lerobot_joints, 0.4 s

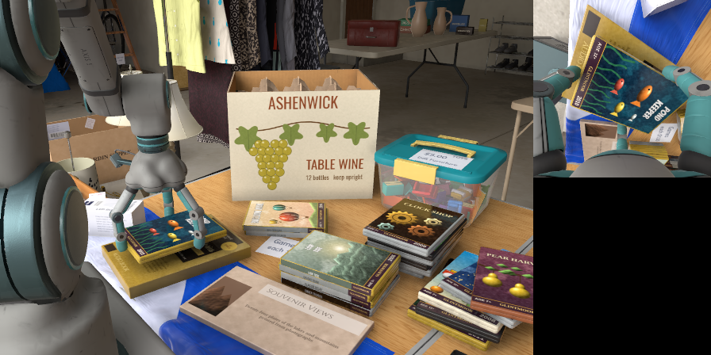R joints -57 13 26 98 0 42 64, 353 379 68, 0 0 -100, 99 -12 0, 152, tips 0 -86 180, 74 42 179, -75 43 179. Camera -41 -441 548, 58 72 -38, 77 -64 -2
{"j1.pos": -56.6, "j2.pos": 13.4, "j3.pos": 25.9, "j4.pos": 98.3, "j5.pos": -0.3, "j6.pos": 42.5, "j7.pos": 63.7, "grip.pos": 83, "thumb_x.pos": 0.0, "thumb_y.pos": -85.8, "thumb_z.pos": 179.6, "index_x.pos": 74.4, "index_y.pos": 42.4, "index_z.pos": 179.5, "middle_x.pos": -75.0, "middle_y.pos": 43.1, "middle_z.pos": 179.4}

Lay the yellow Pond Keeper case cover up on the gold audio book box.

{"j1.pos": -56.4, "j2.pos": 14.6, "j3.pos": 26.7, "j4.pos": 98.1, "j5.pos": -0.2, "j6.pos": 40.7, "j7.pos": 64.0, "grip.pos": 75, "thumb_x.pos": 0.0, "thumb_y.pos": -80.1, "thumb_z.pos": 180.1, "index_x.pos": 62.4, "index_y.pos": 38.0, "index_z.pos": 180.5, "middle_x.pos": -62.1, "middle_y.pos": 38.3, "middle_z.pos": 181.1}
